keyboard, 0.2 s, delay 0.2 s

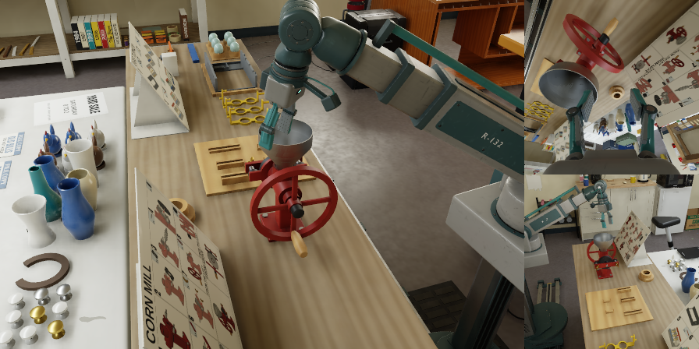R 23 457 785, -17 98 10, -52 0 -85, 60. Base. Camera 771, 0 58 82, 100 1 0

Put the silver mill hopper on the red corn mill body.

> d7 r2 s44
